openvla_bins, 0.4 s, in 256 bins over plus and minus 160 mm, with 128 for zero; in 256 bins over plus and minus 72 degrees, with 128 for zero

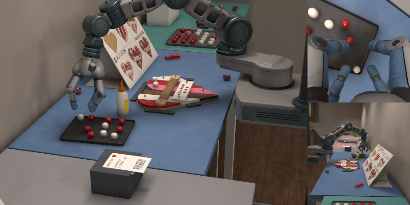R -233 6 1672, -18 98 13, -83 -22 52, 60, tips 0 -40 157, 39 0 157, 0 40 157, -40 0 157. Base. Camera 783, -1 -91 -41

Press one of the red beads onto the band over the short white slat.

125 125 142 128 128 128 95 128 128 128 128 128 128 128 128 128 128 128 128 128 128 128
